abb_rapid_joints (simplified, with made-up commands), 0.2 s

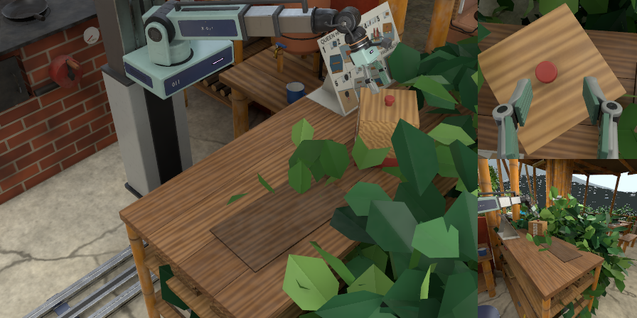R joints -24 100 94 92 -12 -65 -161, 769 272 1089, 60 7 -80, 11 -99 0, 56. Torso joints 671. Base. Camera 1552 -1044 2082, -56 50 -66, 69 72 -4
MoveAbsJ [-23.8,99.8,93.6,92.4,-11.5,-64.5,-160.9], v10, fine, tool0;
g_MoveTo 56.3;
Set_torso [671.2];
Set_base [0.0,0.0,0.0];

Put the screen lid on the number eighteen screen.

MoveAbsJ [-22.7,102.9,62.9,61.7,-10.6,-67.4,-162.7], v800, fine, tool0;
Set_base [0.0,-0.1,0.0];
